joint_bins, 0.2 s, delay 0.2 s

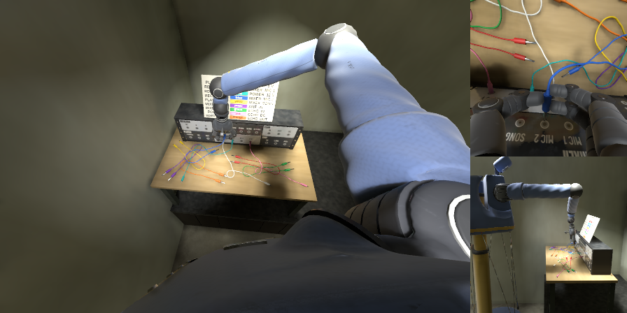R joints 93 33 -116 99 -65 -10 88, 795 -174 138, 14 -6 -99, 38 92 0, 6, tips 0 -18 157, 15 9 160, -15 12 159. Torso joints 909. Head -19 53. Camera 127 -11 858, 57 -20 -80, -32 -95 1

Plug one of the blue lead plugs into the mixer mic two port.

128 128 128 126 128 129 126 0 128 128 128 128 128 128 128 128 128 128 128 128
